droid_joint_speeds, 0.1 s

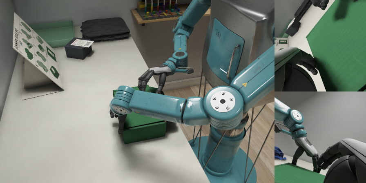R joints 16 37 -65 119 -60 -41 113, 410 -27 112, 53 58 -62, 77 -2 64, 52, tips 16 13 124, 21 80 126, 4 80 126. L joints 66 19 -73 62 88 -54 -61, 560 52 57, 14 1 -99, -4 100 0, 73, tips 15 -3 124, 20 -91 125, 4 -90 126. Torso joints 309. Base. Camera 640 700 722, -19 -76 -62, -97 25 -1

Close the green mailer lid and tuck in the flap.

[0.35, -0.06, -0.12, 0.31, 1.51, -0.70, -0.93, 0.51, -0.003, 0.010, -0.004, 0.000, 0.000, 0.000, 0.000, 0.000, 0.000, 0.00, 0.01, 0.00, 0.01, 0.00, 0.00, 0.01, 0.24, 0.000, 0.000, 0.000, 0.000, 0.000, 0.000, 0.000, 0.000, 0.000, 0.000, 0.000, 0.000, 0.00]
